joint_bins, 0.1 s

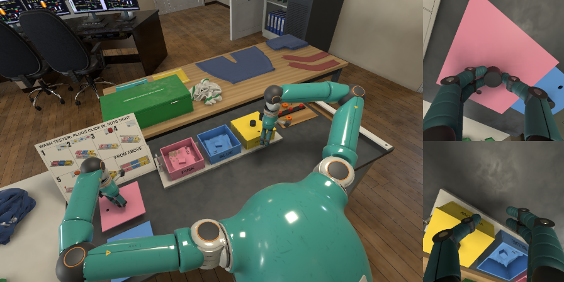R joints 137 85 -78 124 117 -95 -57, 403 -205 143, -1 0 -100, -60 80 1, 44, tips 0 -31 145, 12 30 147, -12 30 146. L joints 108 108 -74 98 -75 90 -133, 466 483 72, 0 1 -100, -86 -51 0, 22, tips 0 20 145, 12 -19 147, -12 -19 146. Torso joints 337. Base. Camera -130 270 850, 66 -25 -71, -44 -90 -9

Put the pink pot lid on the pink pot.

128 128 128 128 128 128 128 89 128 128 128 128 128 128 128 128 128 132 127 133 130 131 136 144 15 128 128 128 128 128 128 128 128 128 128 128 128 128
